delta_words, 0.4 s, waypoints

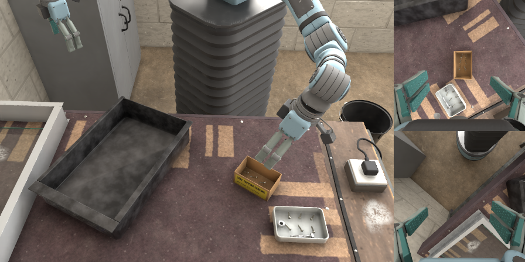R -429 608 973, 0 100 0, 67 0 -74, 120. L 194 639 542, -29 95 10, 58 9 81, 120. Camera 1625, 0 73 68, 100 0 0

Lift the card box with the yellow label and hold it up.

R down 80 L down 80
